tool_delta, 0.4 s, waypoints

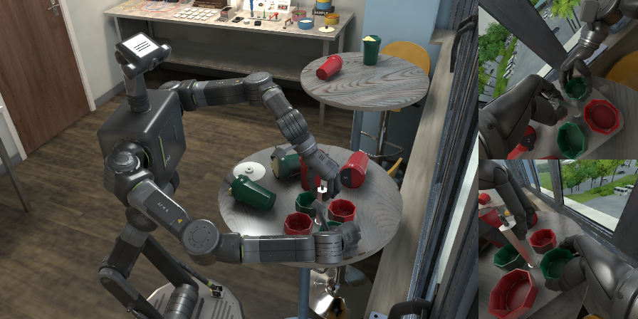R 212 931 912, -23 71 67, 94 0 33, 72, tips 16 5 124, 21 92 125, 4 92 126, -12 92 122, -27 89 109. L 186 843 975, 1 100 0, -82 0 58, 15, tips 19 -32 123, 21 -60 126, 3 -63 125, -13 -56 122, -27 -58 109. Base. Camera 2014, -3 59 81, 100 6 0

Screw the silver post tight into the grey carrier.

R498499501500500500485t498530496i500484500m500493500r500496500l500500500 L500501500500501534485t500464482i499523489m501513494r500500500l500500500 B500500500
